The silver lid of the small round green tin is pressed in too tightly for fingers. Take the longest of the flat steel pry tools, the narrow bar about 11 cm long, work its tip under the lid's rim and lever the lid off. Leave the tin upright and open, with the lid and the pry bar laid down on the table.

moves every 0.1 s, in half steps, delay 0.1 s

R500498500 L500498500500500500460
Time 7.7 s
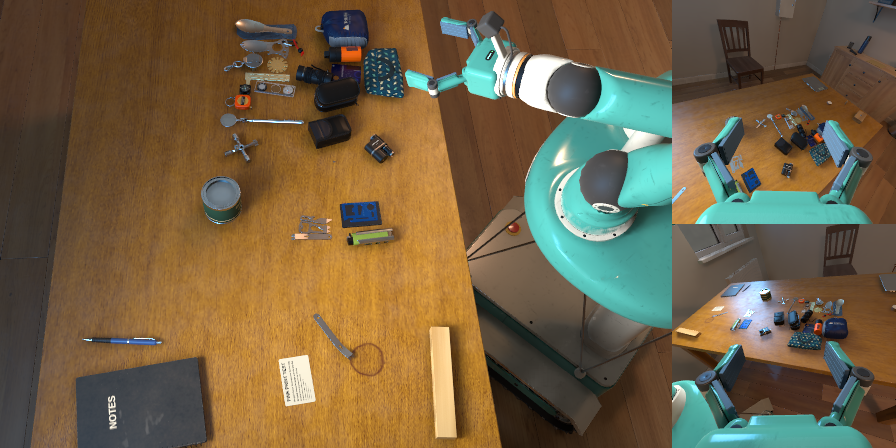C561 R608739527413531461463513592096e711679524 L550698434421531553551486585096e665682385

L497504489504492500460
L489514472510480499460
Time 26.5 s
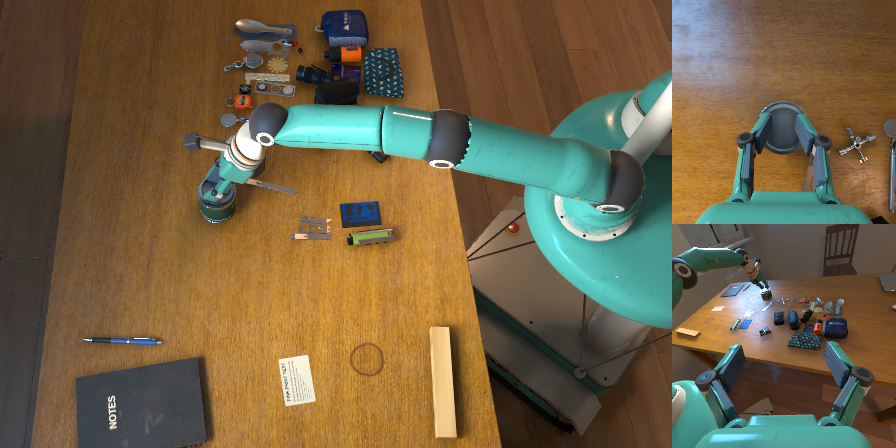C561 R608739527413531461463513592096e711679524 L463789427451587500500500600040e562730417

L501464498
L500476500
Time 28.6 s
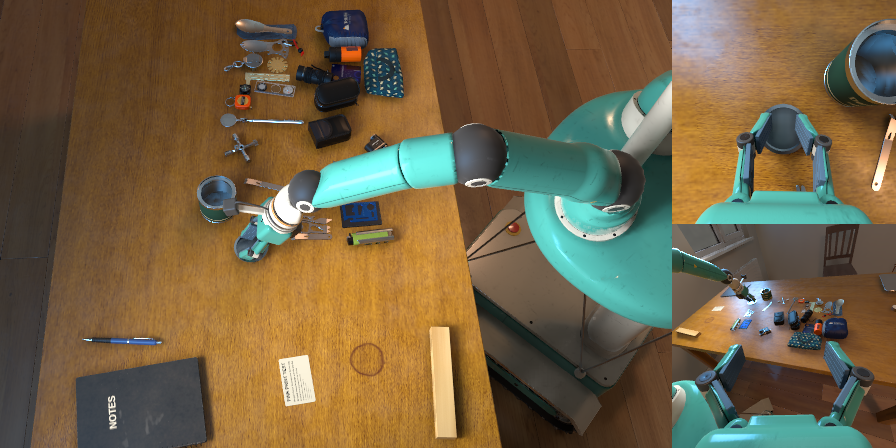C561 R608739527413531461463513592096e711679524 L481805404452588500500500600040e570716400

L502498501499502502490
L502498501499502502490
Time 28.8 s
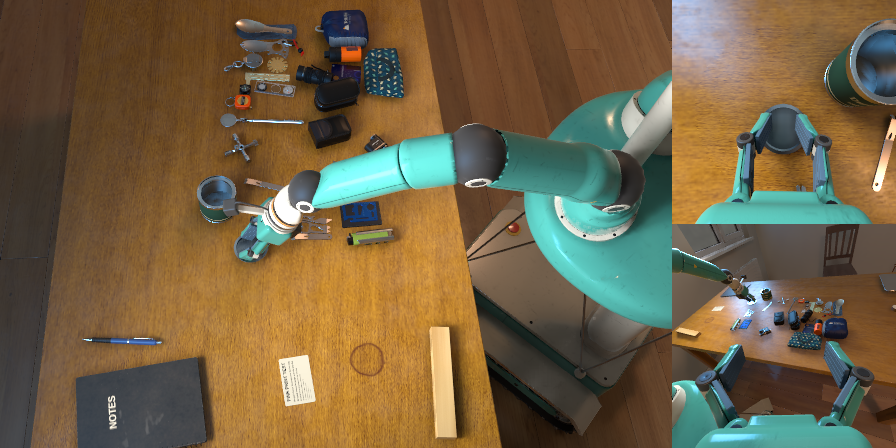C561 R608739527413531461463513592096e711679524 L481805404452588500500500600040e570716400

L500496500502500501490
hold
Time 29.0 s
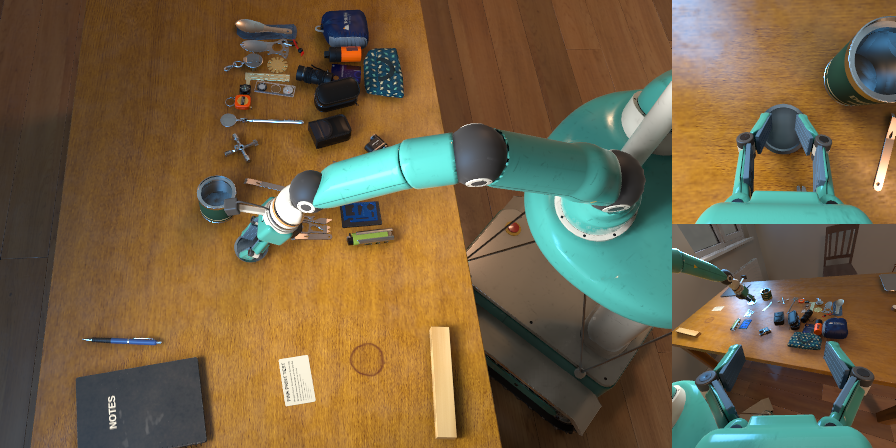C561 R608739527413531461463513592096e711679524 L481805404451587500501500600039e570716400

L501496498500500500479
hold
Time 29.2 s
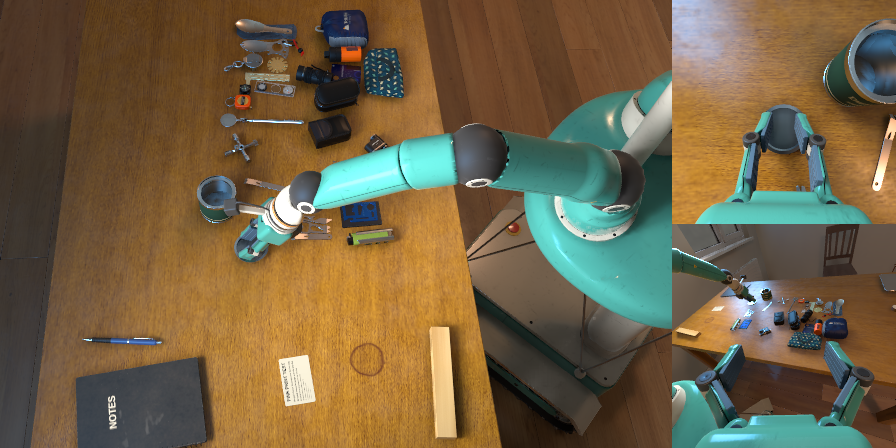C561 R608739527413531461463513592096e711679524 L481805404451587500500500600033e570716400

hold
L500498500
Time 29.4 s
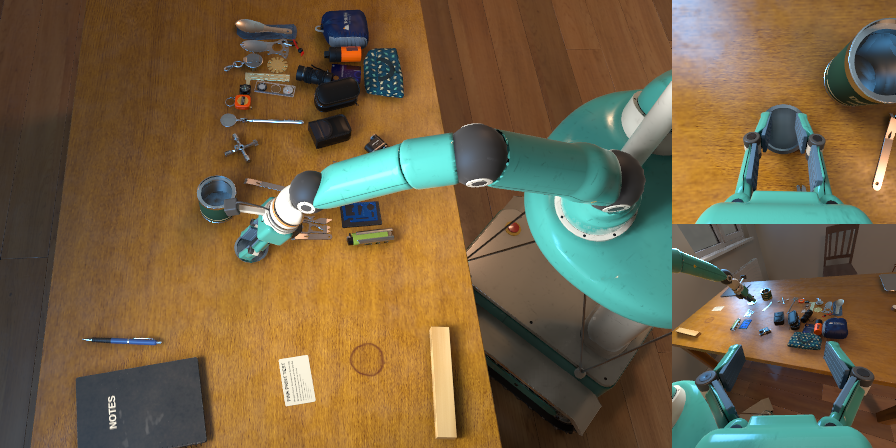C561 R608739527413531461463513592096e711679524 L481805404451587500501500600029e570716400

hold
hold
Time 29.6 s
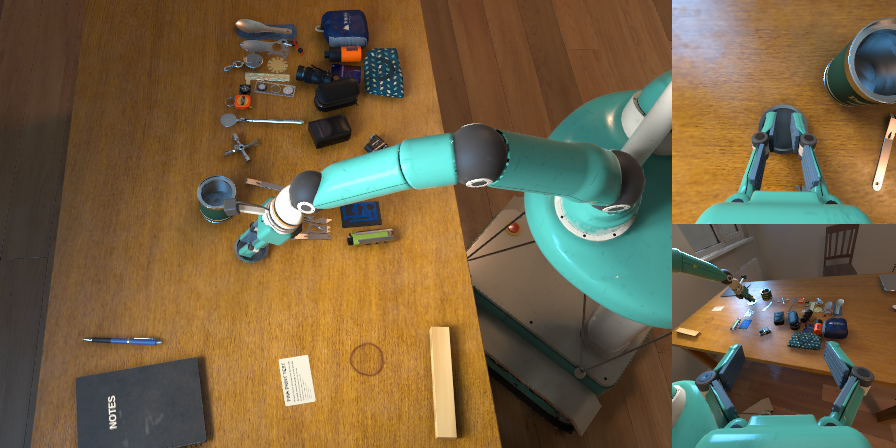C561 R608739527413531461463513592096e711679524 L481805404451587500501500600018e570716400

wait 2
L503476499
L503450499499500502500
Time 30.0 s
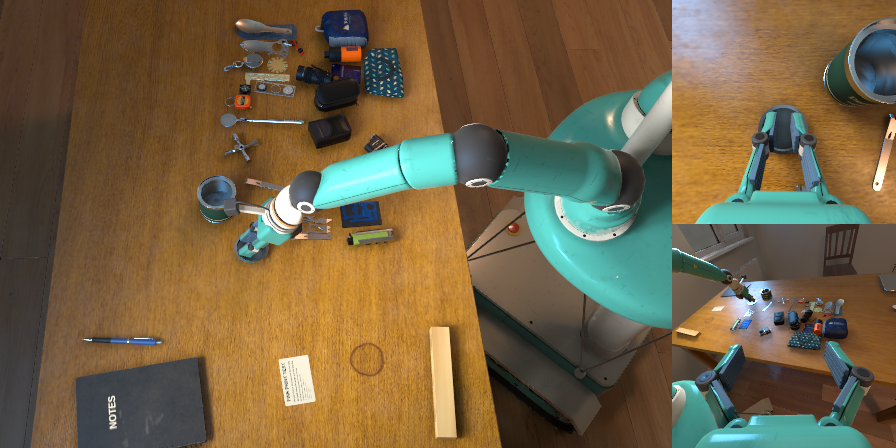C561 R608739527413531461463513592096e711679524 L481803404451587500501500600018e571715400

L509426501
L518416501499498502540
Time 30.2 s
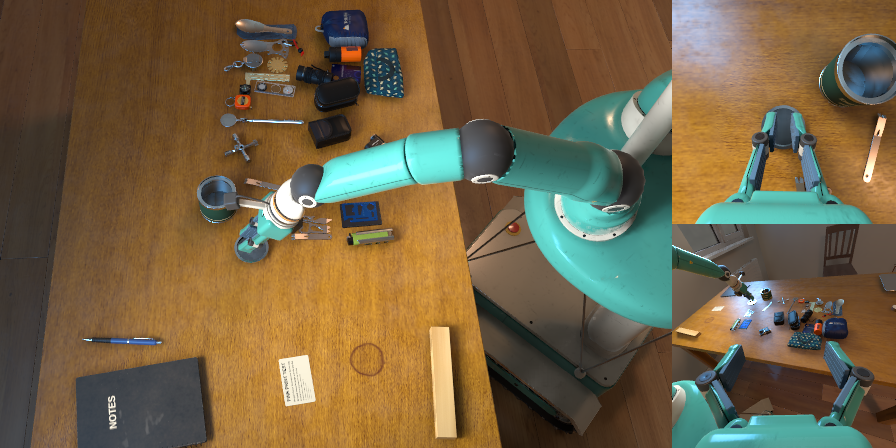C561 R608739527413531461463513592096e711679524 L481798404451587500501501600018e572713400

L525410501500498500540
L531412502501500498540
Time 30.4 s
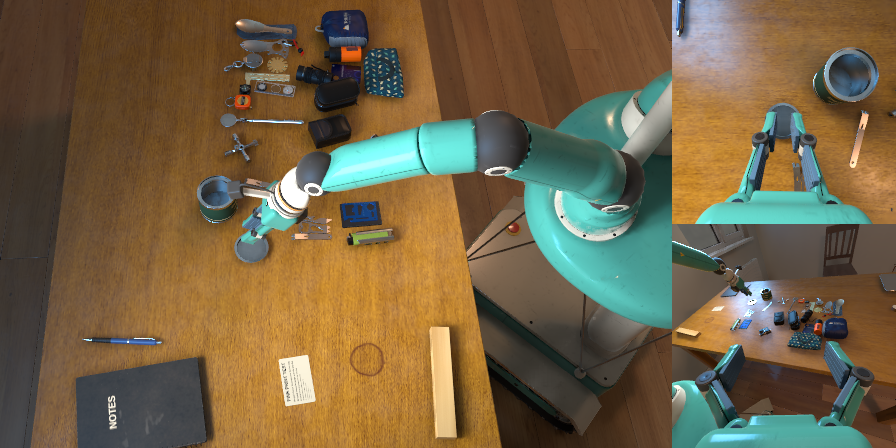C561 R608739527413531461463513592096e711679524 L483788404450587499500501600018e576708400

L536422503501500498540
L537436501501500498540
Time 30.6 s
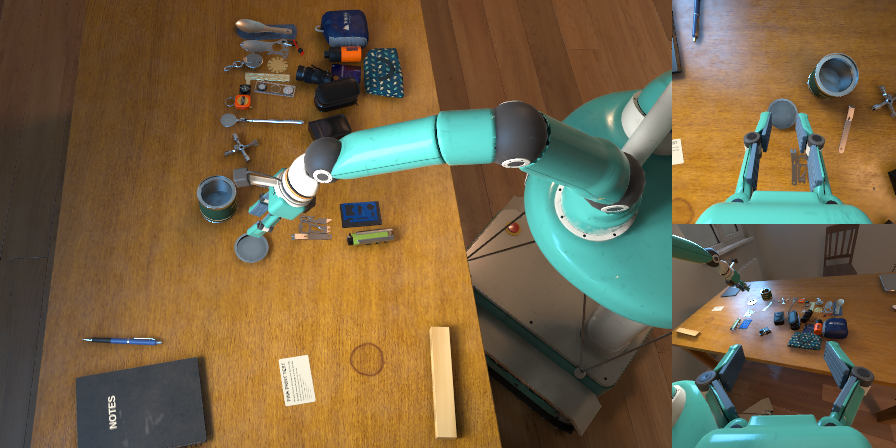C561 R608739527413531461463513592096e711679524 L487779404450587500500500600038e581702399

L531450502501502498540
L524464503501502498537
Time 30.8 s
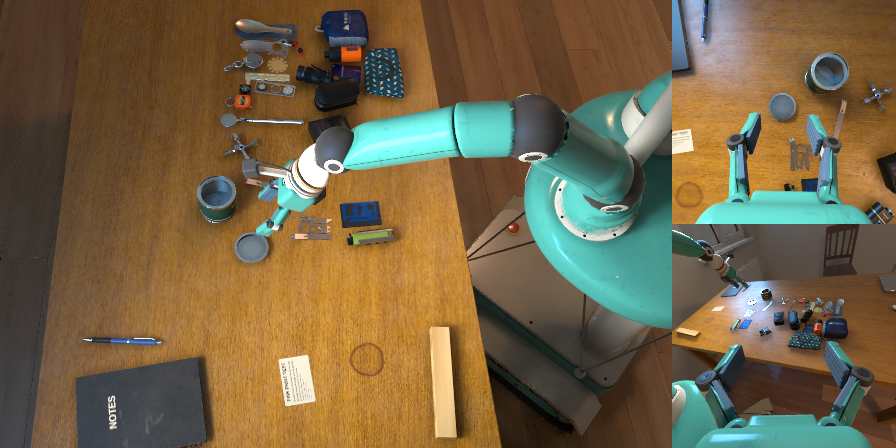C561 R608739527413531461463513592096e711679524 L491773404451587500500500600066e585697399

L513482501
hold
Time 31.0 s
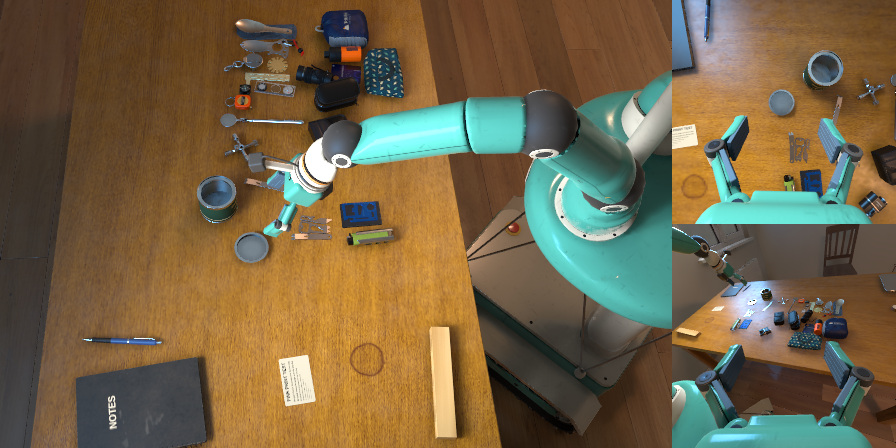C561 R608739527413531461463513592096e711679524 L493770405451587500501500600096e589694399

hold
hold
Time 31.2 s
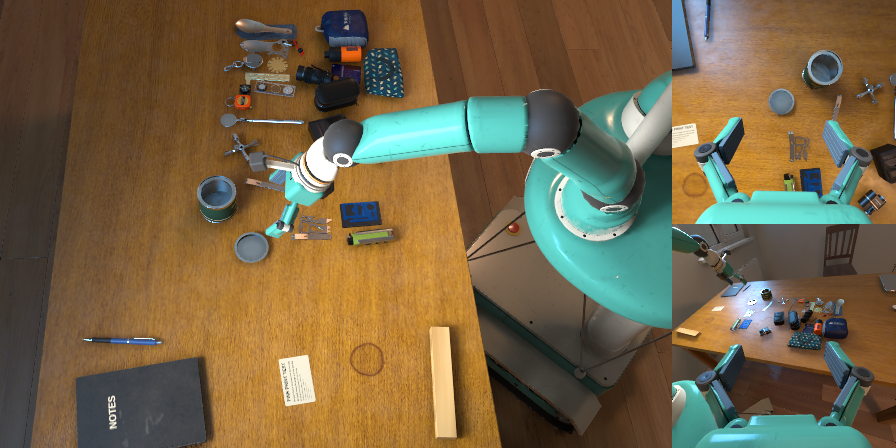C561 R608739527413531461463513592096e711679524 L493770405451587500501500600096e589694399

hold
hold
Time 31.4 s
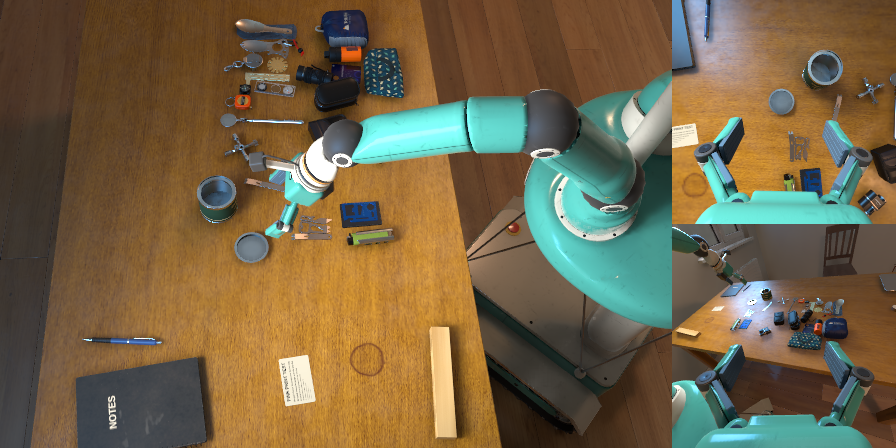C561 R608739527413531461463513592096e711679524 L493770405451587500501500600096e589694399

hold
hold
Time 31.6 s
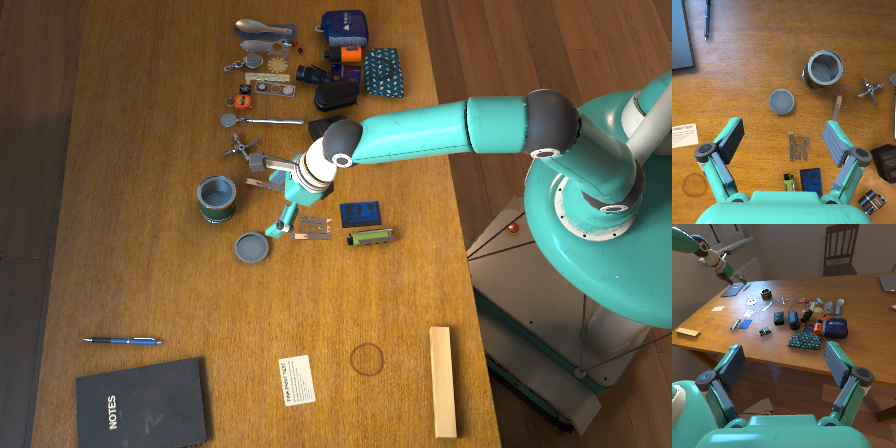C561 R608739527413531461463513592096e711679524 L493770405451587500501500600096e589694399

hold
hold
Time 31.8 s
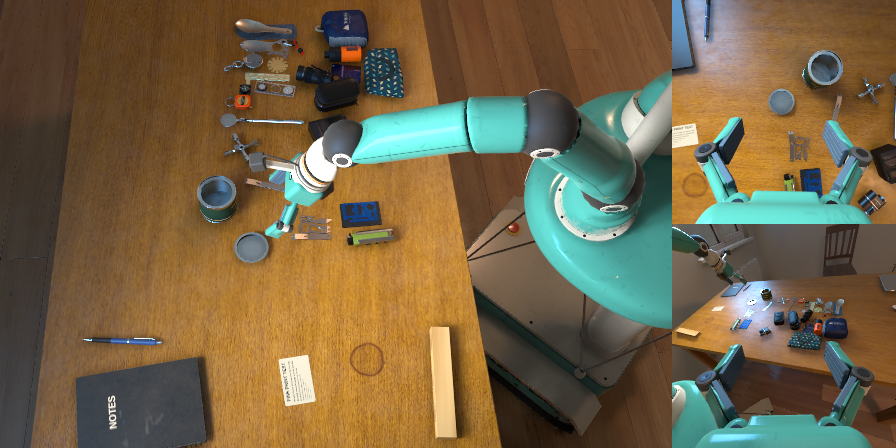C561 R608739527413531461463513592096e711679524 L493770405451587500501500600096e589694399

hold
hold
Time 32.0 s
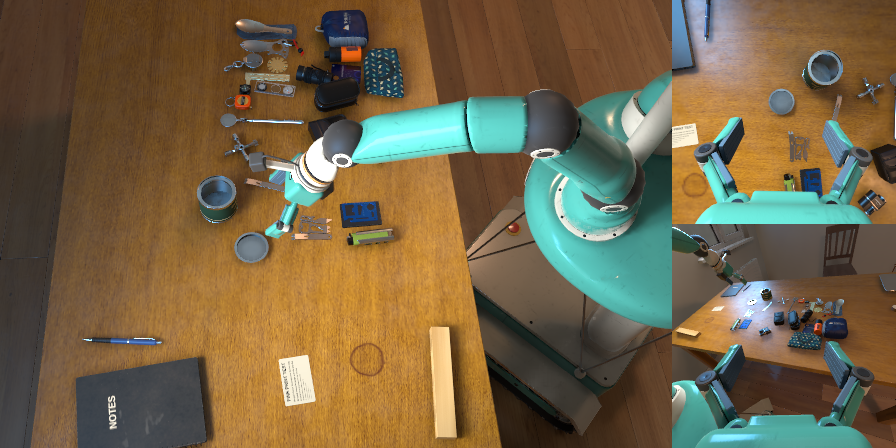C561 R608739527413531461463513592096e711679524 L493770405451587500501500600096e589694399

done
